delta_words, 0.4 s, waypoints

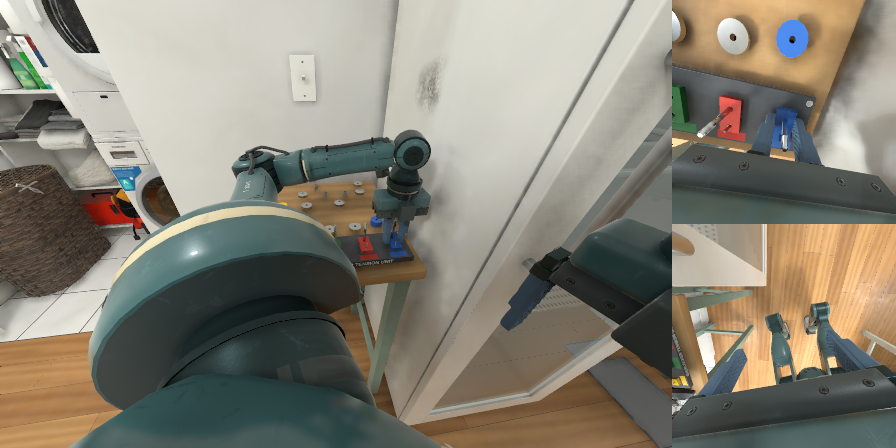R 205 208 72, 0 100 0, 43 0 -90, 110. L 138 342 417, 0 100 0, 99 0 13, 25. Base. Head 65 36. Camera 375, 0 59 81, 100 0 0

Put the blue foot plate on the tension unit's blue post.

R right 0 L down 1 open 12 B500500500 E500500
